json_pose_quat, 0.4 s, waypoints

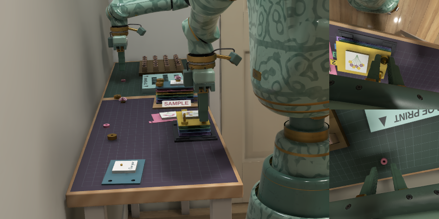R 484 -538 58, 0 0 -100, 13 99 1, 29. L 337 123 59, 0 0 -100, 14 99 0, 16. Base. Camera 589 1147 406, -15 -94 -30, -98 17 -5
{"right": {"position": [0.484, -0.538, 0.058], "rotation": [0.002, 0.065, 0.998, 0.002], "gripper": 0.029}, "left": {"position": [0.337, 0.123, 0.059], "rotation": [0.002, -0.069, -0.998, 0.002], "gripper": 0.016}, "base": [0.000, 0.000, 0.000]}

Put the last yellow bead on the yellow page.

{"right": {"position": [0.484, -0.538, 0.059]}, "left": {"position": [0.336, 0.123, 0.051], "rotation": [0.000, -0.069, -0.998, 0.003], "gripper": 0.011}}
